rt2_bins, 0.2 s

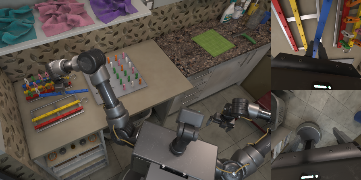R 386 -244 882, 0 0 -100, 0 -100 0, 110. L 225 722 951, 0 0 -100, 86 50 0, 17. Base. Camera -297 114 1977, 56 16 -81, 34 -94 6

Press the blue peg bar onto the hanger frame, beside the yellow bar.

0 128 128 128 128 128 128 0 109 141 117 127 127 156 255 128 128 128
